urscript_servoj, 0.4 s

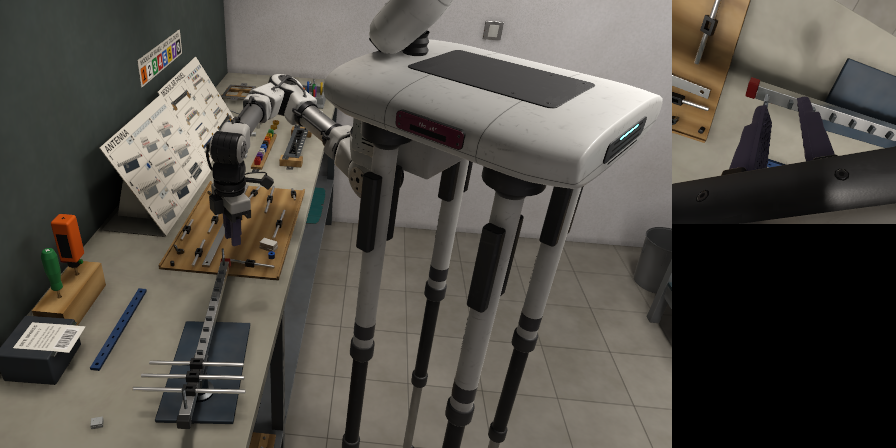R joints 11 104 -79 133 108 -88 48, 418 292 182, 0 1 -100, -97 26 1, 26. Torso joints 679. Base. Camera -476 970 917, 55 -64 -53, -74 -67 4
servoj([0.1843, 1.8132, -1.3704, 2.3160, 1.8794, -1.5389, 0.8406])
rq_move(195)
set_torso([0.679])
set_base([0.000, 0.000, 0.0000])

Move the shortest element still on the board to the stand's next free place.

servoj([0.5086, 1.7006, -1.3475, 2.3937, 1.8138, -1.6205, 0.3782])
set_base([0.000, 0.000, -0.0001])
